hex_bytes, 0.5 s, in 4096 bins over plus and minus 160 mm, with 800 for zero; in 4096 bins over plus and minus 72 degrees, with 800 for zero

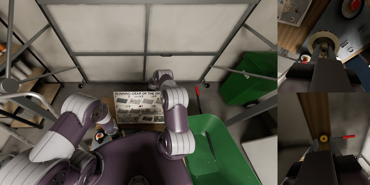R 116 847 548, 0 100 0, -3 0 100, 39. L -154 780 177, -1 100 1, 49 1 -87, 27. Base. Camera 895, 0 82 58, 100 0 0

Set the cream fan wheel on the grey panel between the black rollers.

8008008008008008009608048048BD800800800FE5800800800
